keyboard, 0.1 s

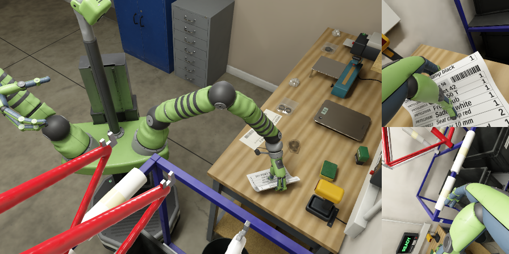R -418 587 622, 97 17 15, 8 36 -93, 118, tips 15 -28 141, 23 110 144, 6 110 144. L 405 1253 759, 1 100 0, -39 0 92, 46, tips 15 -14 146, 23 -73 144, 6 -76 143. Camera 1270, 0 75 66, 100 -1 0

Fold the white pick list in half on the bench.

L> d1 r8 s2 x1
